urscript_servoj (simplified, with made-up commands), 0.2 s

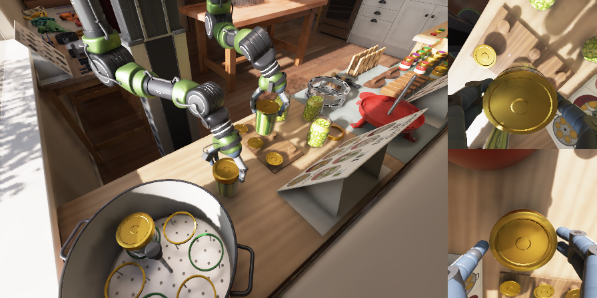R joints -21 -5 100 -8 -55 -168, 477 -86 125, 0 0 -100, -98 -18 0, 97, tips 0 -58 146, 12 56 146, -12 56 146. L joints -18 -18 120 -30 -76 -130, 391 176 178, 0 0 -100, 86 52 0, 76, tips 0 46 145, 12 -47 147, -12 -47 146. Torso joints 792. Base. Camera 787 -332 641, -54 41 -73, 62 79 -2
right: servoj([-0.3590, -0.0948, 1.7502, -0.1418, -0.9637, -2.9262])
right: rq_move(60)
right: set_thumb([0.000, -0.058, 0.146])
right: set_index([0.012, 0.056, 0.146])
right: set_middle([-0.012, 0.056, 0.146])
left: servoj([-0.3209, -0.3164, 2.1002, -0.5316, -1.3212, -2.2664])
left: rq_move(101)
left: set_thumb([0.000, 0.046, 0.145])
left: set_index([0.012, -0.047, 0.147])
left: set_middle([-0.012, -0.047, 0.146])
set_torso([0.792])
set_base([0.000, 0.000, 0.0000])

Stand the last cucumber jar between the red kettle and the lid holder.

right: servoj([-0.3591, -0.0956, 1.7507, -0.1419, -0.9630, -2.9260])
right: rq_move(59)
right: set_thumb([0.000, -0.057, 0.146])
left: servoj([-0.3199, -0.3167, 2.1040, -0.5307, -1.3233, -2.2686])
left: rq_move(131)
left: set_thumb([0.000, 0.013, 0.138])
left: set_index([0.012, -0.021, 0.143])
left: set_middle([-0.012, -0.018, 0.142])
